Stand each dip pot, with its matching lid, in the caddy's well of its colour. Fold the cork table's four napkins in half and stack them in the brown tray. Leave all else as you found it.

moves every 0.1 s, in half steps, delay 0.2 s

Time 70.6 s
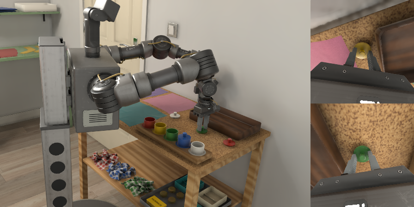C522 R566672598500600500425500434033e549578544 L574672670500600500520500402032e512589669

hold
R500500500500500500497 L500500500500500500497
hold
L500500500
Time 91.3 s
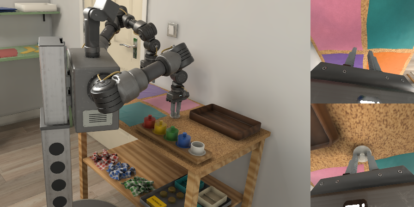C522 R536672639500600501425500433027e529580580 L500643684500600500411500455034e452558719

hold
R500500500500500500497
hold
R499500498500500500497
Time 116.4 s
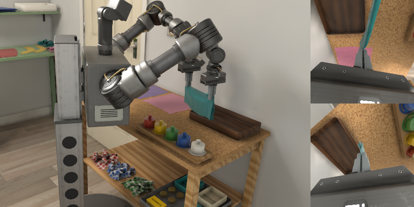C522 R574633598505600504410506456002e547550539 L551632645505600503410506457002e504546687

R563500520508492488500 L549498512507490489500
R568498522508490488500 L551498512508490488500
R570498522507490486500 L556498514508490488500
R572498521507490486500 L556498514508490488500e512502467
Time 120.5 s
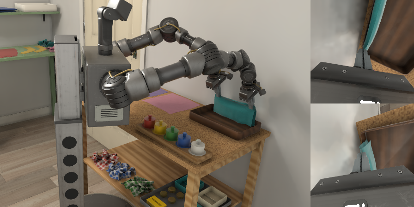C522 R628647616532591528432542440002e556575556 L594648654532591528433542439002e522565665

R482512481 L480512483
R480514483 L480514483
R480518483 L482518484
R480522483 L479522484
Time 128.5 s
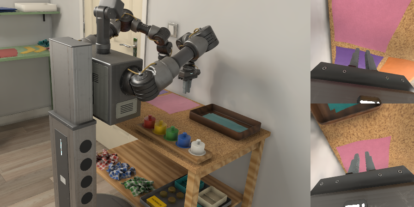C522 R552651671500600500425500434018e559565611 L518651710500600500425500434018e458562712

R501546502 L503546503
R500556503 L502556506
R500556503 L502558506
R498550501 L501552504
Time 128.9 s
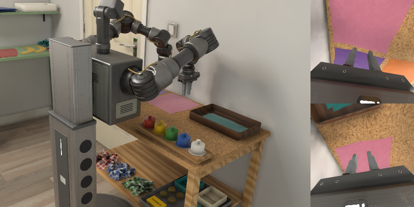C522 R552656671500600500425500434036e560568612 L518656711500600500425500434041e459565713

R500544500500500500500 L500544503
R500540500 L500538503
R501538502 L500538500
R498536501 L500536500
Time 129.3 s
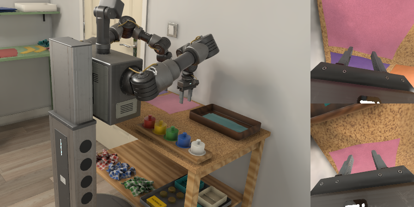C522 R551667671500600500425500434055e562575614 L519667712500600500425500434055e461572715

R499532498 L500532500
R500522500 L500522500
R499512498 L499512498
R500504500
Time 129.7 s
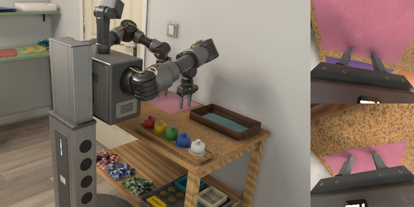C522 R551674671500600500425500434055e563580616 L519674712500600500425500434055e463577716

L500504500
hold
hold
R500504500500500500497 L500504500498500501497
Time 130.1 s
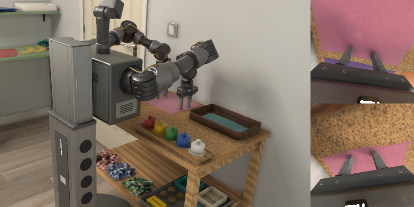C522 R551675671500600500425500434055e563581616 L519675712500600501425500434055e463578717

hold
hold
R500504500500500500497 L499504498499500498497
Le497494500
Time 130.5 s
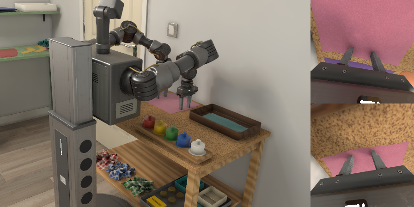C522 R551675671500600500425500434052e563581616 L519675712500600500425500434052e463578716

R501504502500500500497 L500504500500500500497
hold
R501504502500500500497 L500504500500500500497
hold
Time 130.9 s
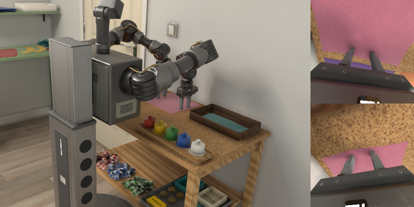C522 R551675671500600500425500434047e563581616 L519675712500600500425500434047e463577716

R500504500500500500497 L500504500500500500497
hold
R501504502500500500497 L501504502500500500497
hold
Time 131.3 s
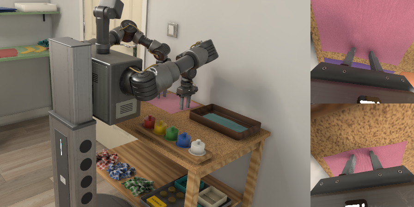C522 R551675671500600500425500434041e562581616 L519675712500600500425500434041e463577716

R501504502500500500497 L500504500500500500497
hold
R503504500500500500497 L501504502500500500497
hold
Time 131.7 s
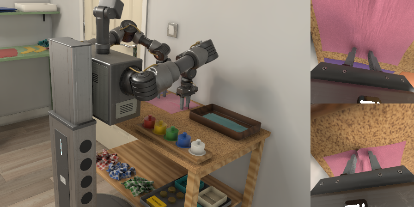C522 R551675671500600500425500434036e562581616 L519675712500600500425500434036e463577716

R502504499500500500497 L500504500500500500497
hold
R501504502500500500497 L500504500498500501497
hold
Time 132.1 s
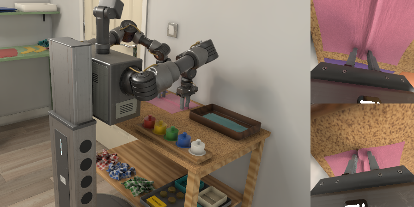C522 R551675671500600500425500434031e562581616 L519675712500600500425500434030e463577716

R503504500500500500497 L501504502500500500497
hold
R502504499500500500497 L500504500500500500497
hold
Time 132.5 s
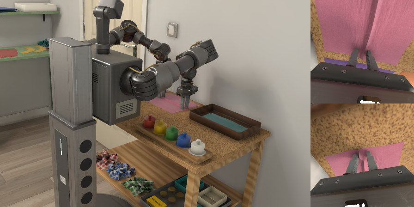C522 R551675671500600500425500434026e562581616 L519675712500600500425500434025e463577716

R501504502500500500497 L500504500500498500497
hold
R503504500500500500497 L498504501498500501497
hold
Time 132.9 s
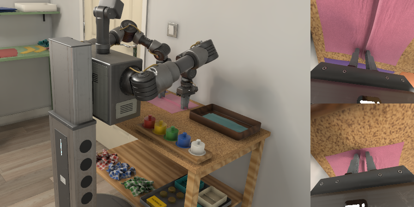C522 R551675671500600500425500434020e562581616 L519675712500600500425501434020e463577716

R503504500500500500497 L500504500500500500497
hold
R500504500500500500497 L500504500500500500497
hold
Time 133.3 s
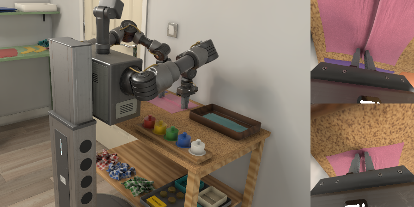C522 R551675671500600500425500434015e562581616 L519675712500600500425500434014e463577716

R500504500500500500497 L500504500498500501497
hold
R503504500500500500497 L498504501500500500497
hold
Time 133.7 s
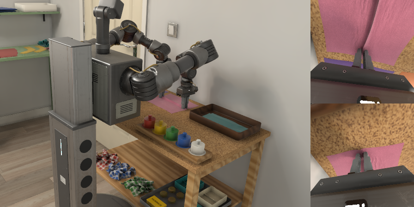C522 R551675671500600500425500434010e562581616 L519675712500600500425500434007e463577716

R502504499500500500497
hold
hold
hold
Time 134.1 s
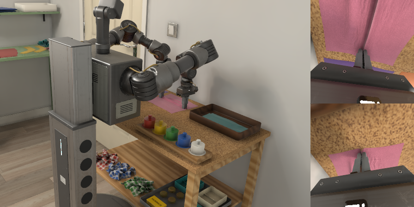C522 R551675671500600500425500433002e562581616 L519675712500600500425500434002e463577716

hold
R502504499500502500508
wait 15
R502494499498500501490 L500494503
R503482500 L500482503
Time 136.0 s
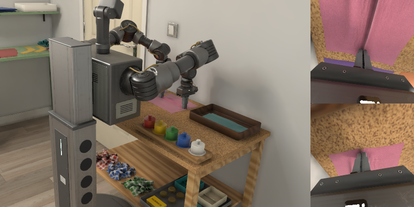C522 R551675671500600501425501434002e563581616 L519675712500600500425500434002e463577716

R503468500 L500468500
R500458500 L499458498
R500450500 L497450497
R501444502 L497444500
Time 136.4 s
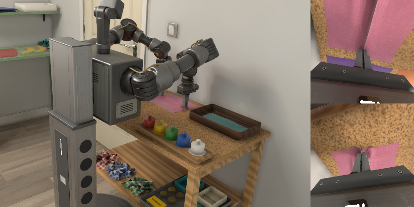C522 R552671672500600500425500434002e562579615 L519671712500600500425500434002e462575716

R503438500 L497436500
R503428500 L499430498
R503422500 L497424497
R501422502 L497422497e486448477
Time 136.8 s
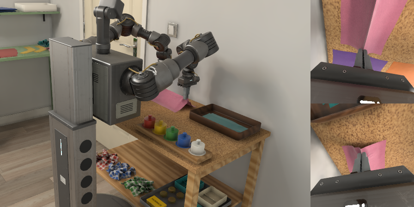C522 R552659672500600500425500434002e561572613 L518659712500600500425500434002e460568715

R501426502499498498500 L497424497
R504430502499494498500e468446493 L496428495500496500500
R508440504500490500500e464446494 L494440489500490500500
R512452505500486500500 L490454488500484500500
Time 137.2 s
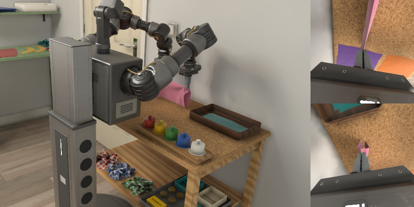C522 R552643672500600500426500433002e557562611 L518643711500600500425500434002e457558711

R512464505500484500500 L491466486500484503500
R511470507500486500500 L493470488500486503500
R509476505500488500500 L495476488498490501500
R507480505500490500500 L495480491500490500500
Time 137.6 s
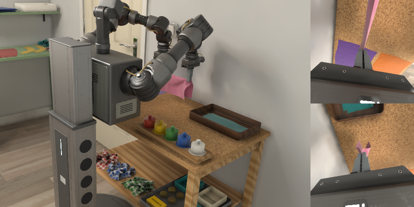C522 R554634673500600500433500426002e551554610 L516634709500600500432500426002e454553708

R504486502499492498500 L495484494500492500500
R504490502 L496490495
R503494500500498500500 L497494497500498500500
hold
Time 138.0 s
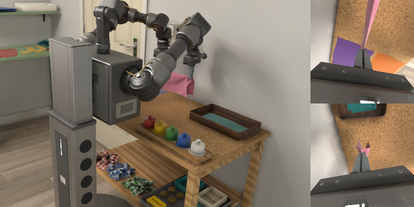C522 R556630674500600500437500422002e548551611 L515630707500600500437500422002e453550707

L500500500
hold
hold
hold
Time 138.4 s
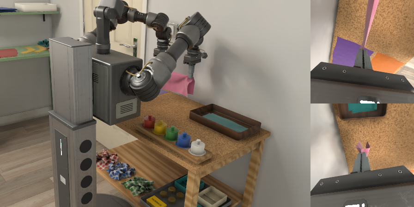C522 R556630674500600500438500422002e548551611 L515630707500600500438500422002e453550707

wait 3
R500500500 B500500499
B500500491
B500500476
R503500497 L503500497 B500500460
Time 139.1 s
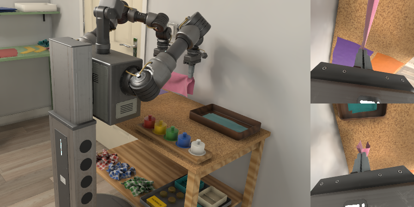C522 R556630674500600500438500422002e548551611 L516630707500600500437500422002e453550707

R505500493 B500500448
B500500438
L500498497 B500500430
B500500427
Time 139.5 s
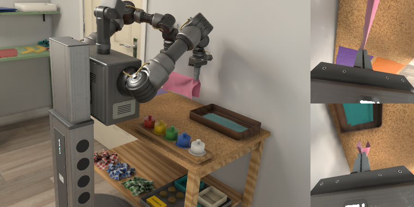C522 R564630661500600500430500429002e550551599 L527630698500600500430500429002e465550705

B500500426
R500500497 B500500429
B500500435
B500500444
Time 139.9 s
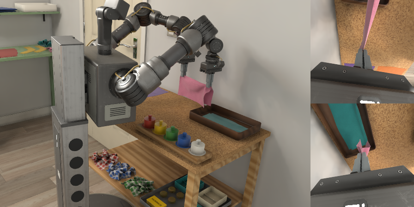C522 R577630632500600500417500445002e549551575 L548630676500600500416500445002e489550696

B500500457
R498498504 L498500504 B500500470
B500500485
R499500506 L497500505
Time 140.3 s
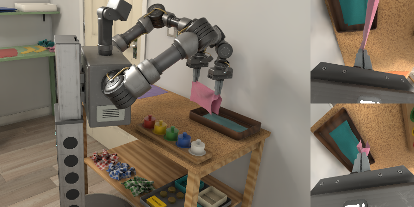C522 R582630607500600500408500460002e546551556 L562630655500600500408500460002e506550685

hold
hold
L500500500
hold
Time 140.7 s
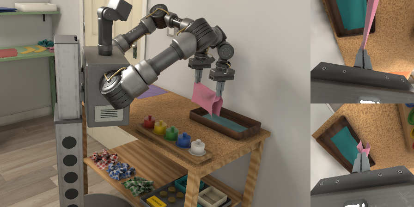C522 R582630604500600500407500462002e544551553 L563630653500600500407500463002e509550684

hold
hold
hold
hold
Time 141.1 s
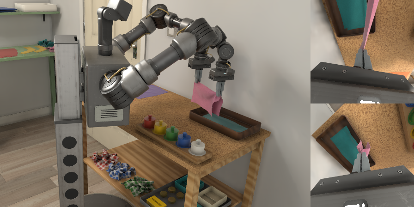C522 R582630604500600500407500462002e544551554 L563630653500600500407500463002e509550684

hold
hold
hold
R507500502500498497500 L504500502502498499500
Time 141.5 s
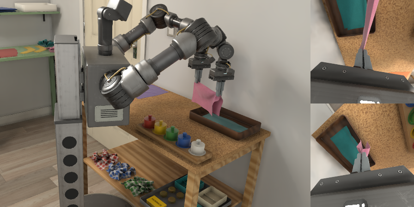C522 R582630605500600500407500462002e544551554 L563630653500600500407500463002e509550684

R515500503502498496500 L508498501502496496500
R522500505503496495500 L514498501503496495500
R525500505503496495500 L517498502503496495500
R531500506505494493500 L520498502505494493500
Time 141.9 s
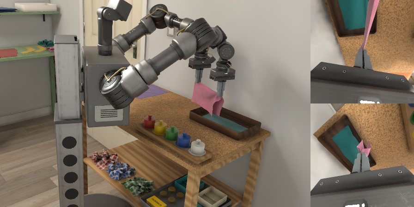C522 R584630605501600501408501461002e544551554 L564630653502600501408502461002e509550684

R534500506505492491500 L523498502506492492500
R538500508505492491500 L525498502505492491500
R542500510505492491500 L527498501507492489500
R547500513507490489500 L531498503507492489500
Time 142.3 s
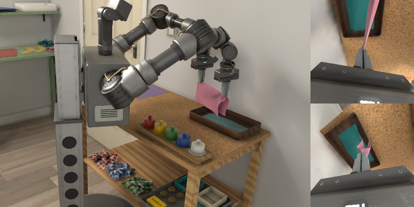C522 R591630606506600504410508457002e545552554 L568629653506600504410508457002e510550681

R550500513508490488500 L531498503508490488500
R551500512508490485500 L533498502508488488500
R553500511508490485500 L534498500508488488500
R553498513507488486500 L535500502508490488500
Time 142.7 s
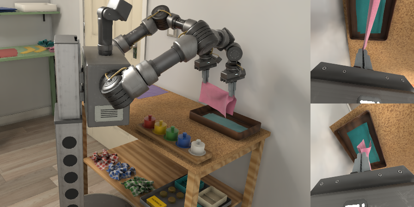C522 R600630609513599509414516451002e546555556 L575629654514599510414517452002e511551678

R553498513508488488500 L537500503507490486500
R551498515508490488500 L537500503507488486500
R550498513510490487500 L535500502508488488500
R549498512507490486500 L533500499508490488500
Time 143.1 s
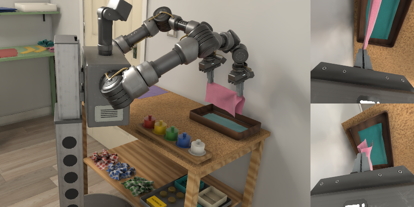C522 R611630611521597516420526446002e548558557 L582629654521596516420526446002e513552673

R547498510508490488500 L531500500508492488500
R541500512507490489500 L527502501507492489500
R533502512507492489500 L521504501507492489500
R526504510505494491500 L516506500505492491500
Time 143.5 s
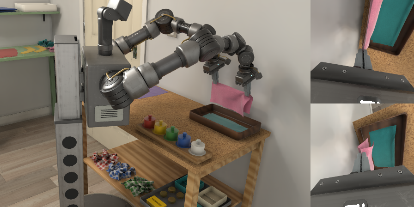C522 R621629614527594523427535442002e550562558 L589629654527593523426536442002e516555668

R521504506505494493500 L513508500505492493500
R519512505503496495500 L513514500503496495500
R518520503 L514520501
R511526504 L511526504e507512496
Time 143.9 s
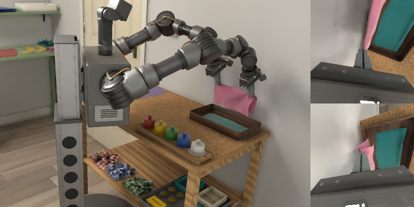C522 R626630615531591527432541440002e551565558 L592631654531591528432542440002e517557665

R505528503 L505530503
R501528502 L500528500
R500524500 L499524498
R500520500 L500520500
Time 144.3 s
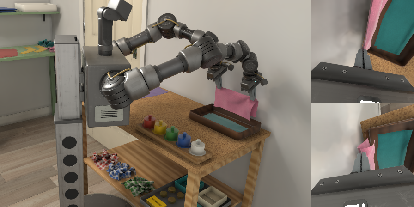C522 R628636616532591528432542440002e553569558 L594636655532591528432542440002e519559664

R500516500 L500516500
hold
hold
hold
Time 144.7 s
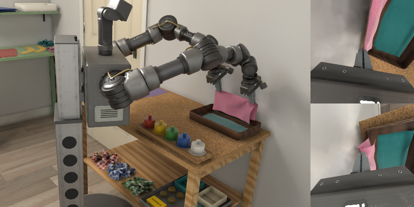C522 R628640616532591528432542440002e554571558 L594640655532591528432542440002e520562665

hold
R500500500
hold
hold
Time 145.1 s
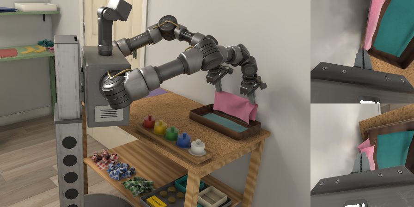C522 R628640616532591528432542440002e554571558 L594640654532591528432542440002e520562665

hold
hold
hold
hold
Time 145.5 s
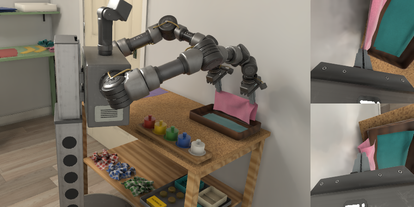C522 R628640616532591528432542440002e554571558 L594640654532591528432542440002e520562665

hold
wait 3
R500508500 L501508502
R500514500 L501516502
R502520499 L501520502500498500500
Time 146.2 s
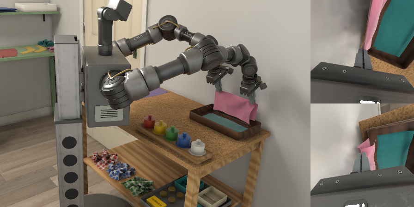C522 R628640616532591528432542440002e554571558 L594640655532591528432542440002e520562665

R500518497502498499500 L500518500
R495516494 L493516495
R488514489 L487512490
R483512486 L483512486
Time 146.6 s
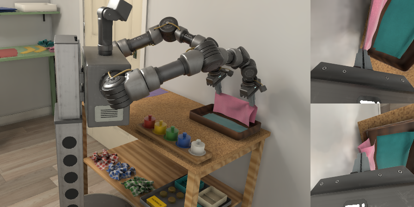C522 R629644616532591528432542440002e555573557 L594644655532591528433542440002e521564665

R482512484 L482512484
R480514483 L480514483
R482516481 L482514484
R480518483 L480520483
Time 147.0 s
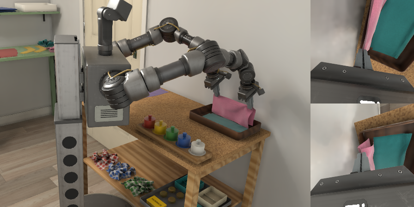C522 R626646613532590529433543440002e556571551 L591646652532591528433543440002e522565666

R480522483e510508468 L479524481
R479524481e513514469 L477526482
R478526479e512514467 L479526481
R478526479 L479526481
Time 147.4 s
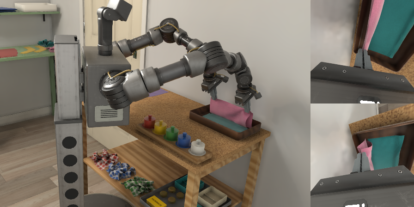C522 R622650610532590529433543440002e557571545 L587650649532591528433543440002e522565666

R479526481 L479524481
R479526481 L477526482
R480526483 L477526482e504506489
R479526481 L479526481
